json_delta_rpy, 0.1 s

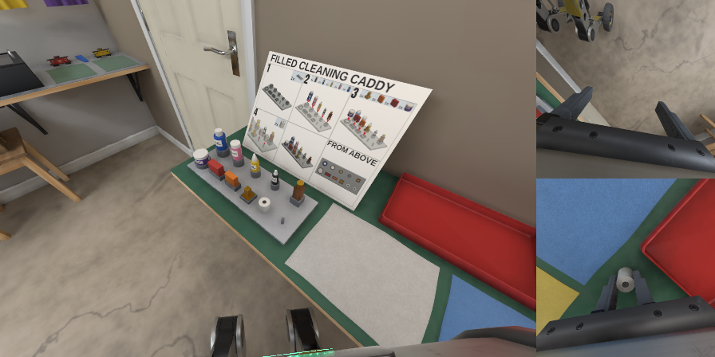R 91 -548 25, 0 0 -100, 99 15 0, 27. L 273 419 205, 0 0 -100, 0 100 0, 110. Base. Head -5 48. Camera 119 -7 413, 67 -6 -74, -9 -100 0

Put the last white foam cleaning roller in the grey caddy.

{"right": {"position": {"x": 0.0, "y": 0.0, "z": 10.0}, "grip": 0.22}}
